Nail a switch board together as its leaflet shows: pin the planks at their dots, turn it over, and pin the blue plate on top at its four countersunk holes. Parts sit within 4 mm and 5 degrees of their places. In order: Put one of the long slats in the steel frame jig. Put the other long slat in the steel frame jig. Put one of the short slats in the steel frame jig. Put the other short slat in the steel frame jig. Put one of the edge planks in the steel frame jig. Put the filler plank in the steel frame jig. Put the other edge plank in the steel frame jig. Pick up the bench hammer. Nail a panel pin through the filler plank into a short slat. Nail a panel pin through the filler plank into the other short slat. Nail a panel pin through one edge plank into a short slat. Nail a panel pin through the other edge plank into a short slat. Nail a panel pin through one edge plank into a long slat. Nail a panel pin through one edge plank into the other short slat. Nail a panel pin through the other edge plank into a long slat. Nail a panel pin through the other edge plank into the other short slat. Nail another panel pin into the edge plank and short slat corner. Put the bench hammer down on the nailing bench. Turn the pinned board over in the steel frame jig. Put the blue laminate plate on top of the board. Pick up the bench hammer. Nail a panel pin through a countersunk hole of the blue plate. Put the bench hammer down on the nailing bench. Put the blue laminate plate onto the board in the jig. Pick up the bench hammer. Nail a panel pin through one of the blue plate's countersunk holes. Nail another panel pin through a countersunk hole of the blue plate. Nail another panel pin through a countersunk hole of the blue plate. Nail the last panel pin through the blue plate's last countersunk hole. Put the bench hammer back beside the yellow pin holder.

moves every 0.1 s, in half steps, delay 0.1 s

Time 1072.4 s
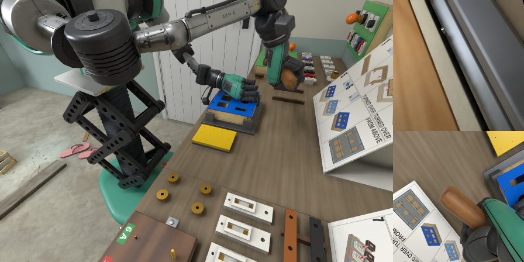C539 R565553360591542493458591501000t515564596i521542564m505540562r492536561l481532560e460523334 L552582402598518507492507599000t517461606i519449608m507456569r490459562l478460556e480572503

R496630479
R492714468
R493572486i500501500m500500502r498502498
R504348521m501499502r496503498e520432500
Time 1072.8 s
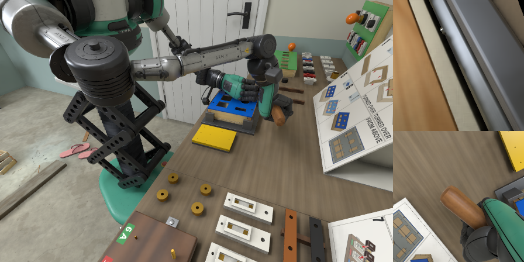C539 R564580356590543494457590501000t515564596i521542564m505540562r492535560l481531560e456533332 L552582402598518507491507599000t517461606i519449608m507456569r490459562l478460556e480572503

R505318528r496503498e525416502
R506428522506502501500m501497502r496502496e517466512 Lt502498500
R537516529522512501500i500500499m502496502r498502495e528510541
R574518554537522494500m502496501r499501494
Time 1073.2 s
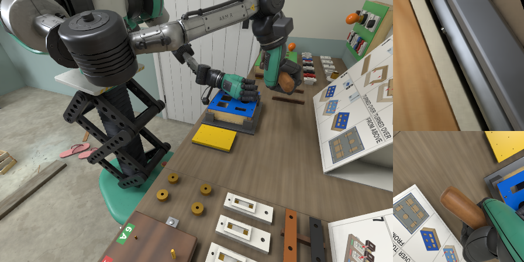C539 R566556360590542493458591502000t515564595i520542564m505541563r489537561l480532560e459524333 L552582402598518507491507599000t517461606i519449608m507456569r490459562l478460556e480572503

R579512563542524494500
R560506552535518496500
R530500526521510496500
R509496508
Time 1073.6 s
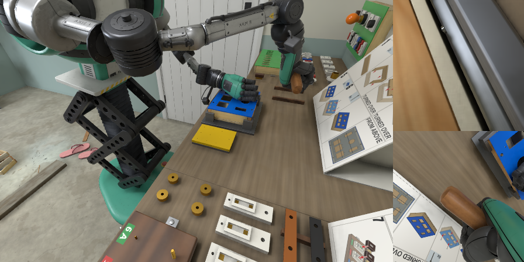C539 R580559371591541490463589527000t515564595i520542563m505541562r489536561l480532560e467525348 L552582402598518507492507599000t517460606i519449608m507456569r490459562l478460556e480572503

R500494500507500499500
hold
hold
R484498486499496502500
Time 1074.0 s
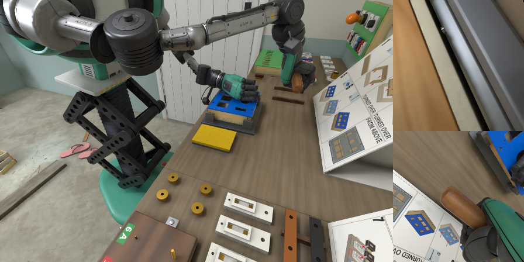C539 R580559371591540489464589529000t515564595i520542563m505541562r489536561l480532560e468525349 L552582402598518507492507599000t517460606i519449608m507456569r490459562l478460556e480572503

R468498469492490503500
R451498452484486506500
R443498445480484506500
R440510443478482506500
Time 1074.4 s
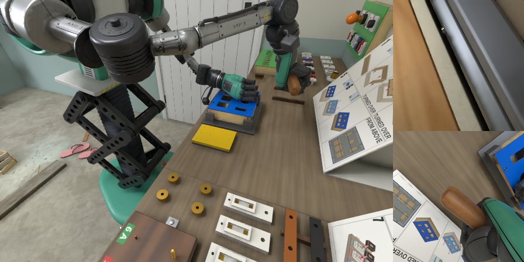C539 R573559365591541491461590516000t515564595i520542563m505541562r489536561l480532560e464526342 L552582402598518507492507599000t517460606i519449608m507456569r490459562l478460556e480572503

R444526447480484506500
R464546467489490506500
R486558487
R498554499
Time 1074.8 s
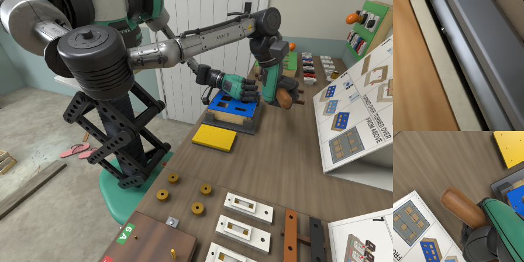C539 R564565356591542494458591499000t515564595i520542563m505541562r489536561l480532560e457528331 L552582402598518507492507599000t517460607i519449608m507456569r490459562l478460556e480572504

R499536502
R497516501
hold
hold
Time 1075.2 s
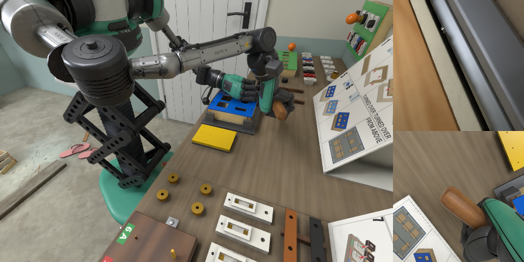C539 R564572356591542493458591499000t515564595i520542563m505541562r489536561l480532560e456532332 L552582402598518507492507599000t517460606i519449608m507456569r490459562l478460556e480572503

R500498500
hold
R499480502512500503500
R498450504523500501500e497480488
R498424504530500500500
R498422505533502499500
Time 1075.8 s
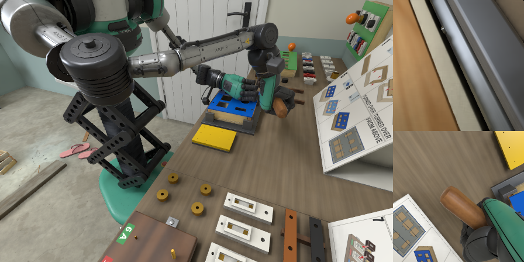C539 R564568357590543495458591504000t515564595i520542563m505541562r489536561l480532560e455531331 L552582402598518507492507599000t517460606i519449608m507456569r490459562l478460556e480572503

R498442505528502501500
R499468502517500501500
R501548492489500504500
R504660480451500507500
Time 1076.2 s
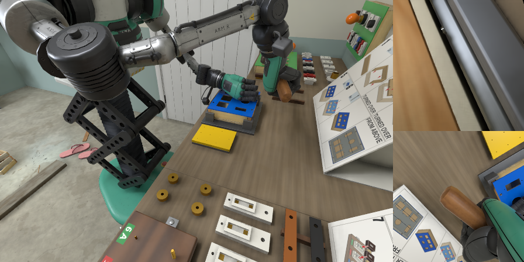C539 R564557358591542501459589517000t515564595i520542563m505541562r489536561l480532560e455527329 L552582402598518507492507599000t517460606i519449608m507456569r490459562l478460556e480572503

R502634486462500507500m500499502r501502497
R497456507520500500500r502503496
R495352517548500495500i501499500m500498502r503503496 Lt501498499
R497398512m500496502r503502494
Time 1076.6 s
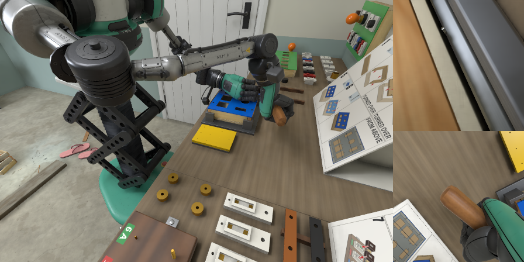C539 R564572356590544494456590504000t515564595i520542563m505541563r490537561l481532560e456532331 L552582402598518507492507599000t517460606i519449608m507456569r490459562l478460556e480572503

R520490520513504501500m501496501
R567508551513516501500i500499500m501496501r500501493
R588494573518524499500
R576488570518522499500
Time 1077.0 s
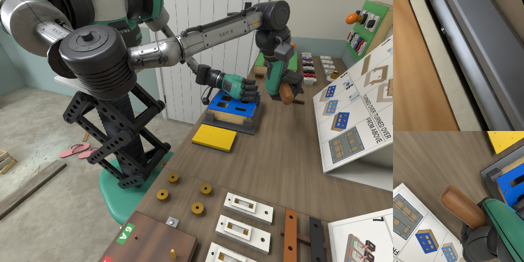C539 R569560361591542497459589519000t515564596i521542564m505541562r492537561l481532560e459528335 L552582402598518507491507599000t517461606i519449608m507456569r490459562l478460556e480572504

R547492542513516499500
R520492520
R505496504
hold
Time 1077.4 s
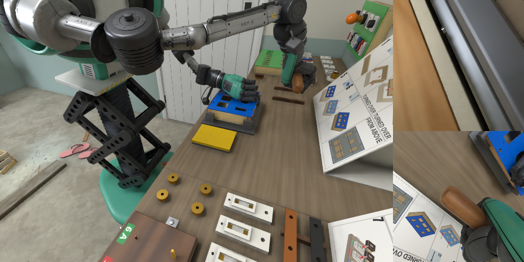C539 R580559370590542489463588529000t515564596i521542564m505541562r492536561l481532560e468525350 L552582402598518507491507599000t517460606i519449608m507456569r490459562l478460556e480572503

hold
L500500500
R500498500504500500500 L500498500
hold
hold
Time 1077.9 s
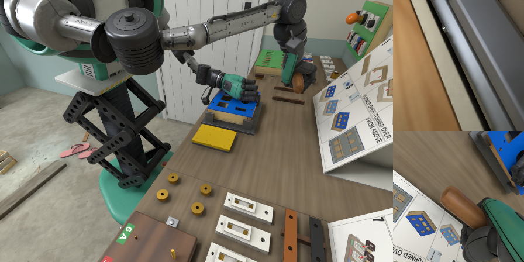C539 R580559371591541489463588529000t515564596i521542564m505541562r492536561l481532560e468525350 L552582402598518507491507599000t517461606i519449608m507456569r490459562l478460556e480572503

hold
L500498500t500499499i500501499
Lt499500500i500501500
Lt500501500i500499500
Lt500502500i500498500
Lt501503500i500497500
Lt500504500i499496500
Lt501509502i499491500m500500502r500500502l500500501
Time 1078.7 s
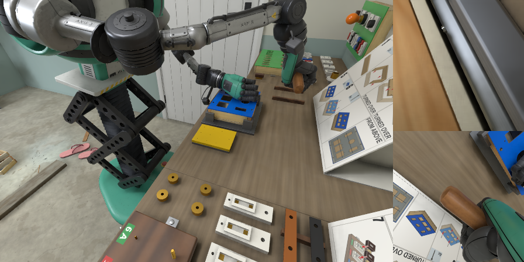C539 R581559370591541489463588529000t515564596i521542564m505541562r492536561l481532560e468525350 L552582402598517507491507599000t517463606i519447608m507456569r490459562l478460556e480572503

Lt500509502i499492500l500500502
Lt500508501m500500502r500501503l501501502
Lt501505499m500500502l500500502
Lm499500503l500500502
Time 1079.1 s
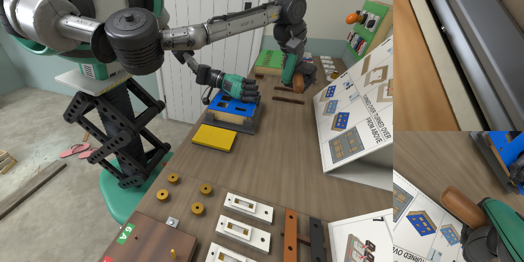C539 R580559370591541489463588529000t515564596i521542564m505541562r492536561l481532560e468525350 L552582402598517507491507599010t517472608i518438608m507456571r491459565l479461558e480572503

Lt501501499r500500501
L497494501t501499498
L497490501m500500501
R497496501 L498478504500502500500t500498499
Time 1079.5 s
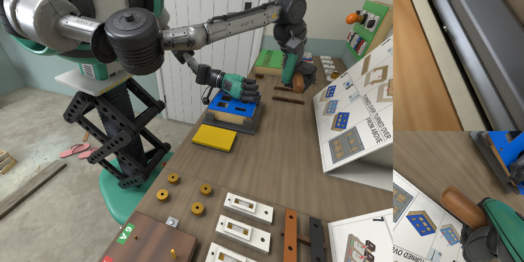C539 R581559370591541489463588529000t515564596i521542564m505541562r492536561l481532560e468525350 L552581402598517507491507599011t518473606i518438608m506456574r491460566l478461559e480572503

L499464506500504504500t500497501
L497458516503510512500t500496502
L495466526506516520500t500496501
L494474534506522527500
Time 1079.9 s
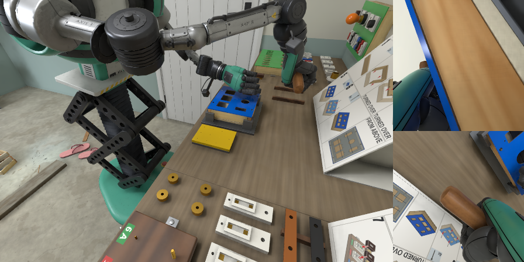C539 R580559370591541489463588529000t515564596i521542564m505541562r492536561l481532560e468525350 L552575404597522503496505600007t518470606i518438608m506456574r491460566l478461559e483569507

L493478536507524529500
L490478537507524529500
L490480537509524530500
L495484537509522530500
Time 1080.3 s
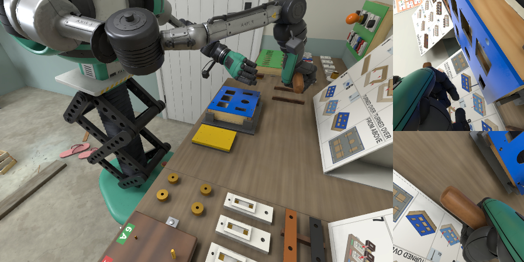C539 R581559371591541489463588529000t515564596i521542564m505541562r492536561l481532560e468525350 L550572410591541489511501599006t518468606i518438608m506456574r491460566l478461559e489554519

L500490535508518532500
L505500533509514534500
L511510531510510537500
L512516527512506538500
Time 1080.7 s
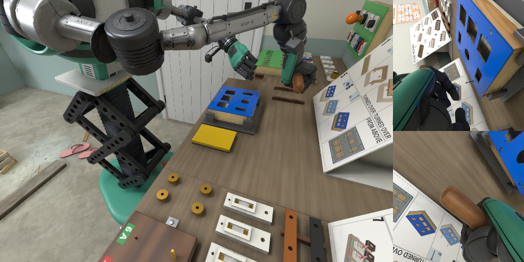C539 R580559371591541489463588529000t515564596i521542564m505541562r492536561l481532560e468525350 L550572417578561483523498597006t518468606i518438608m506456574r491460566l478461559e492538528

L512518527512506538500
L512518527510506537500
L512516527510506537500
L510518526510508537500
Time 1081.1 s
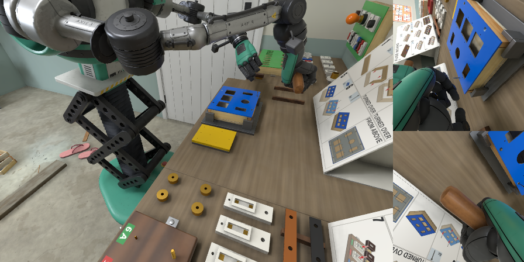C539 R580559371591541489463588529000t515564596i521542564m505541562r492536561l481532560e468525350 L552577423559579486527497596006t518468606i518438608m506456574r491460566l478461559e495533527

L513518525511508535500
L513520525513506536500
L513518525513506536500
L513518525513506536500
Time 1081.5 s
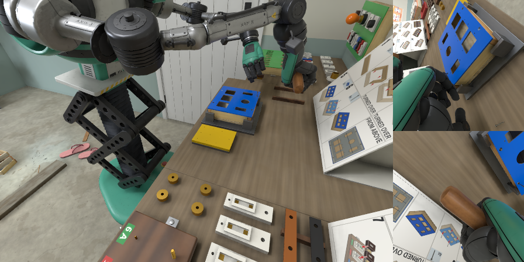C539 R580559371591541489463588529000t515564596i521542564m505541562r492536561l481532560e468525350 L554581428537593490533497594006t518468606i518438608m506456574r491460566l478461559e498534523

L513520525511506535500
L513520525511506535500e526504461
L511518525510506533500
L509514519508504526500
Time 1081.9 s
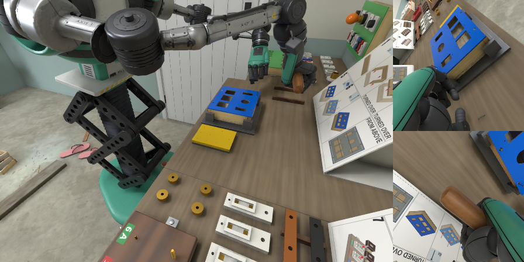C539 R580559371591541489463588529000t515564596i521542564m505541562r492536561l481532560e468525350 L556586434512599496538499593006t518468606i518438608m506456574r491460566l478461559e503536516

L505512513507504518500
L503506508506502511500
hold
L499500502
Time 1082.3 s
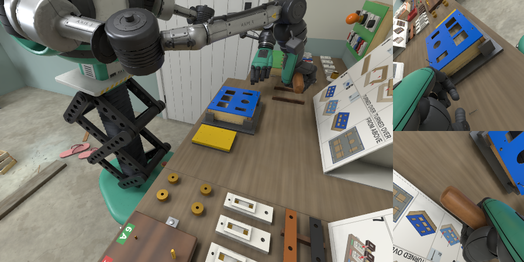C539 R581559370591541489463588529000t515564596i521542564m505541562r492536561l481532560e468525350 L557588437500600500540500592006t518468606i518438608m506456574r491460566l478461559e506536510

hold
hold
R473490486504496500500e482502462
R446484470504490502500e462508427
R422480455502488501500e446512404
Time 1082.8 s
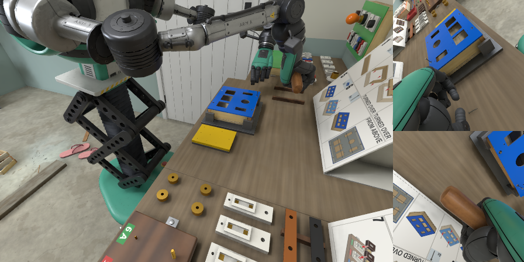C539 R578558369591541490463589528000t515564596i521541564m505541562r492536561l481532560e467525348 L557588437500600501540499592006t518468606i518438608m506456574r491460566l478461559e506536510

R414480452502486501500 L496498498
R423482456502488501500
R441482465503490503500
R464490482503494503500
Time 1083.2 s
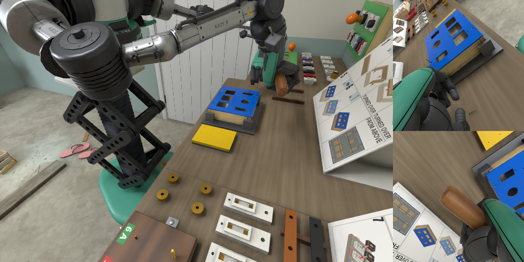C539 R563554360592540497462590522000t515564596i521541564m505541562r492536561l481532560e455527330 L557588437500600501540499592006t518468606i518438608m506456574r491460566l478461559e506536510

R487516490498498504500
R502634481461500509500
R505714469435500515500
R497570492482500507500i500501500m500500502r498502498
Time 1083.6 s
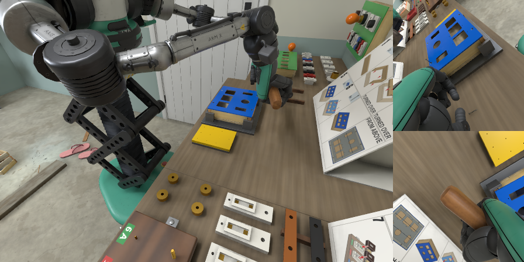C539 R560570356590543491457590505000t515564596i521541564m505541562r492536561l481531560e453530328 L557588437500600501540499592006t518468606i518438608m506456574r491460566l478461559e506536510

R494366519544500493500m501499502r496503498
R496442505515500496500i499501499e495478487
R496620483462498507500m501496502r496502496
R496562494489500506500i500500498m502496501r498502495
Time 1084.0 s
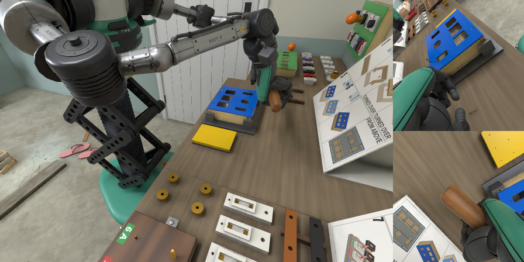C539 R560570356590543491457590504000t515564595i520542564m505541563r489537562l480531560e453530328 L557587437500600501540499592006t518468606i518438608m506456574r491460566l478461559e506536510

R499356522551502494500r499501493
R496332520550500491500
R498444514519498497500i501499501m500499502r503501496
R530522522504504502500m500498502r503502495
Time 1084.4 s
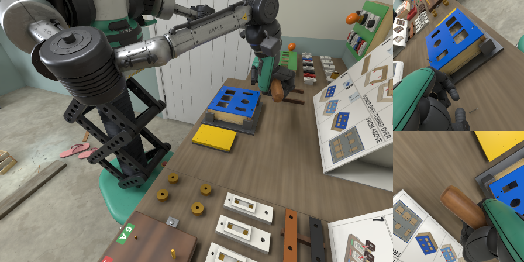C539 R560557358591542497459590517000t515564595i520542563m506541562r489537561l480531559e452528327 L557588437500600501540499592006t518468606i518438608m506456574r491460566l478461559e506536510

R572506545510510498500m500497502r503502494
R584492557516512498500m500496502r503502493
R576490555518512499500i500499499m501496501r502501492
R556488542516510498500r500501492
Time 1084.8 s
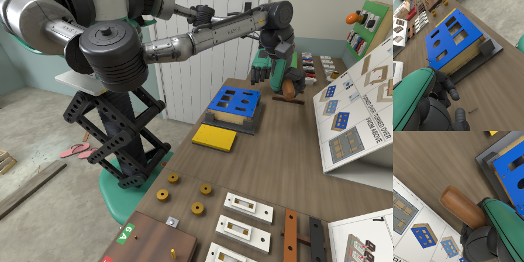C539 R573560366591541493461589523000t515564596i521542564m505541563r492537561l481531560e461528338 L558588437500600501540499592006t518468606i518438608m506456574r491460566l478461559e506536510

R537488529513506499500
R518492514509504500500
R506494507
hold
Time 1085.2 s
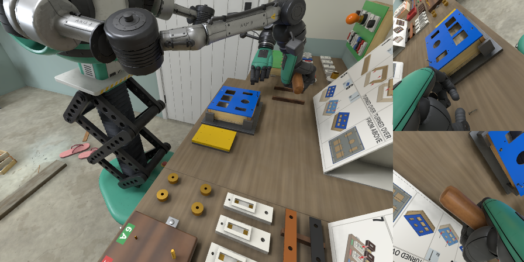C539 R580559371591541491463588529000t515564596i521542564m505541562r492536560l481531560e468525350 L557588437500600501540499592006t518468606i518438608m506456574r491460566l478461559e506536510

hold
hold
hold
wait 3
R459502473497490501500
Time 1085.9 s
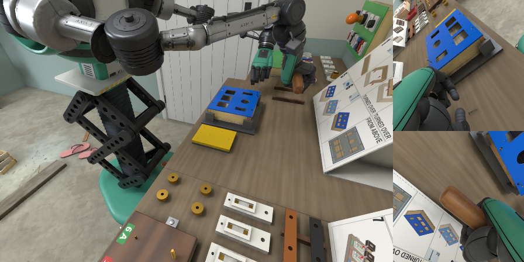C539 R581559371591541491463589529000t515564596i521542564m505541562r492536560l481531560e468525350 L557588437500600501540499592006t518468606i518438608m506456574r491460566l478461559e506536510

R419510450488482501500
R402516435484478502500e428522386
R414506447488480501500
R445474476504488502500
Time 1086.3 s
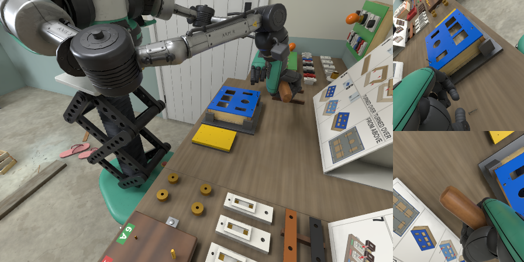C539 R566561362592540496461591514000t515564596i521542564m505541562r492536560l481531560e459529335 L557588437500600501540499592006t518468606i518438608m506456574r491460566l478461559e506536510

R477466499513496501500
R502582475476500505500
R508694442441500509500
R500570480484500506500i500501500m500500502r498502498
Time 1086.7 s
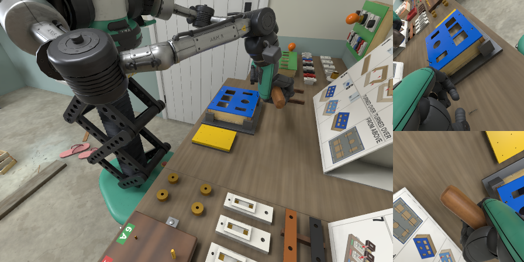C539 R562570357591541495459591502000t515564596i521541564m505541562r492536560l481531560e454529329 L557588437500600501540499592006t518468606i518438608m506456574r491460566l478461559e506536510

R493370536545500496500m500499502r497503498
R494442513514500497500i499501499m501498501r496504499
R499618467460498507500m501496501r496503497e513524525
R497562486487500505500m502496501r497502496e504510506
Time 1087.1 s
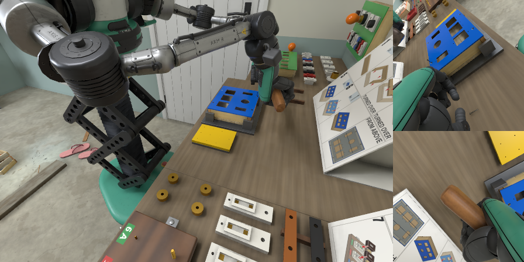C539 R562570357591541494459591502000t515564595i520542564m505541563r489537562l481531560e454530329 L557587437500600501540499592006t518468606i518438608m506456574r491460566l478461559e506536510

R497374536544500495500r499501494
R499444513516500498500
R499618467463498506500i501499500m500499502r503500495
R496562485487500505500i502499500m500498502r503502494
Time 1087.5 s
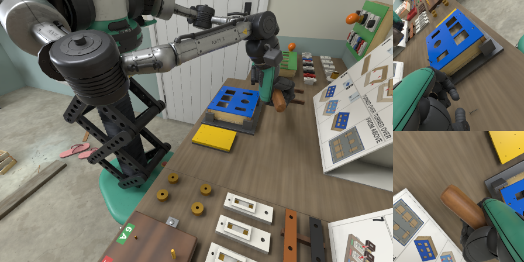C539 R563570357591542495459591502000t515564595i520542564m505540562r489537561l480531559e454530329 L557587437500600501540499592006t518468606i518438608m506456574r491460566l478461559e506536510

R497374538542500494500r503502493
R499446513514500497500m501497502r503502492
R500620465460498507500i501499499m501496501r502501492e513524525
R496562485487500505500i500499499m501495501r500501493
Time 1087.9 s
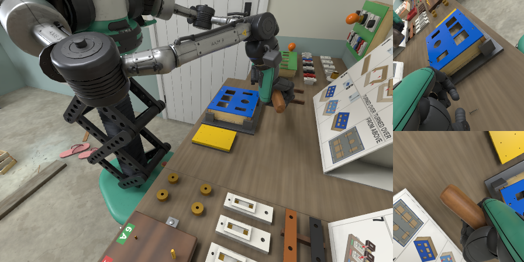C539 R563571357591541494459591502000t515564596i521542564m505541563r492536561l481531560e454531329 L557588437500600501540499592006t518468606i518438608m506456574r491460566l478461559e506536510

R496372535544500495500i499500500m500499502r497502498
R497446512514500497500i498501499m500500501r496504500
R500620465460498507500i498501499m501499501r496504500
R495562487487500505500m501497501r496504499
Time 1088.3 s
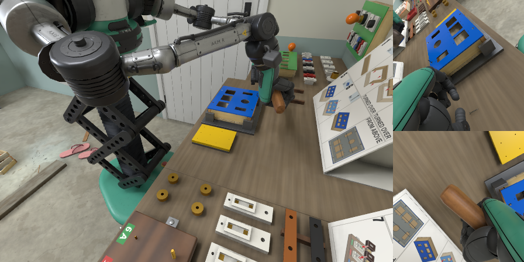C539 R562571357591541494459591502000t515564595i520542564m505541563r490536562l481531560e454530329 L557587437500600501540499592006t518468606i518438608m506456574r491460566l478461559e506536510

R497374538544500495500m502496501r497502496e493466477
R499446513514500497500i501500499m502496501r499501493
R500620465460498507500
R496564485487498505500i501500500m500500501r502500496
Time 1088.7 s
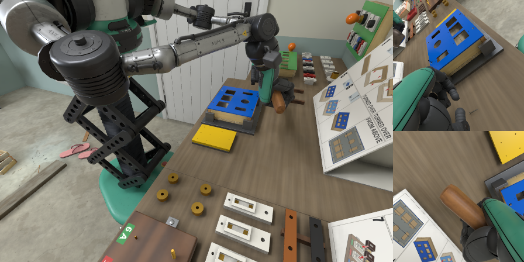C539 R563571357591541494459591503000t515564595i520542564m506540562r488537562l480531559e454530329 L557587437500600501540499592006t518468606i518438608m506456574r491460566l478461559e506536510

R497374538542500494500i501499500m500499502r503501494
R497446512514500497500i501499500m500498502r503502493
R499620467460498507500m500496502r503502492
R496562485487500505500i501499499m501496501r502502492e504512506
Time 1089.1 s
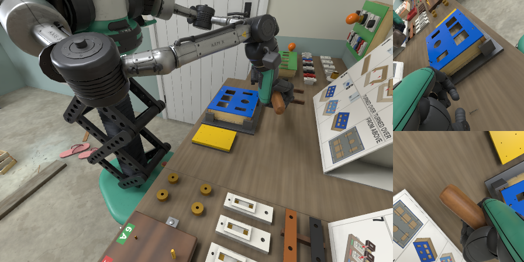C539 R562572357591541494459591502000t515564595i521542564m505541563r491536561l481531560e454531329 L557587437500600501540499592006t518468606i518438608m506456574r491460566l478461559e506536510

R497374538544500495500r500501492
R499446513514500497500
R500620465460498507500i499501500m500499502r496503498
R496562485487500505500i498501500m501499502
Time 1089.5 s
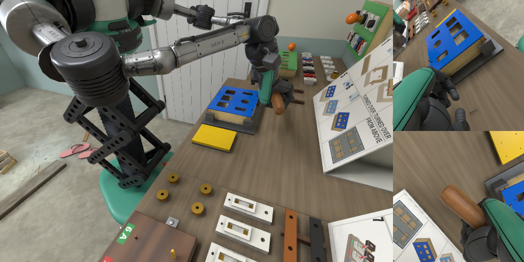C539 R563572357591541494459591502000t515564596i521542564m505540563r492535560l481531560e454530329 L557587437500600501540499592006t518468606i518438608m506456574r491460566l478461559e506536510

R495374537544500495500i498501499m501498502r496504499
R499446513514500497500m501497501r497503497
R500620465460498507500m502496501r498502495e514524528
R496562485487500505500i501500499m502495501r500501493e504510506
